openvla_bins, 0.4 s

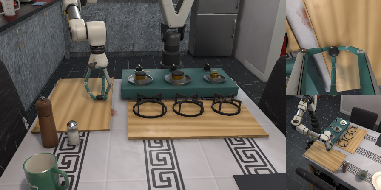R -188 6 1193, -1 90 44, -77 -28 57, 36, tips 0 -24 199, 22 13 199, -20 12 199. Base. Camera 549, 1 -90 -44

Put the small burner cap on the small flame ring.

131 113 120 128 128 128 30 128 129 127 127 127 127 129 128 127 128 128 128
